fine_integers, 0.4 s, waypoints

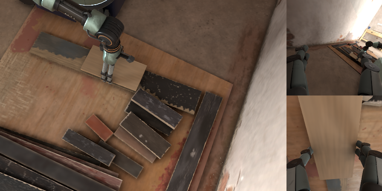R 326 -338 64, 1 -4 -100, 1 -100 4, 108, tips 0 -62 147, 12 62 148, -12 62 148. L 408 271 277, 59 -81 -7, -75 -57 32, 126, tips 0 75 145, 12 -74 147, -12 -74 147. Camera 584 -749 1085, -10 32 -94, 92 39 3
32593,-33801,6412,31036,160,157,10751,0,-6246,14686,1151,6207,14769,-1152,6225,14776,40822,27124,27674,17567,-5554,13857,12610,0,7515,14544,1151,-7410,14652,-1151,-7410,14652

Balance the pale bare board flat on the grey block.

32593,-33777,6661,31008,163,272,11416,0,-6660,14656,1151,6601,14750,-1152,6611,14757,40843,27109,27693,17579,-5558,13840,12610,0,7516,14544,1151,-7410,14652,-1152,-7410,14652
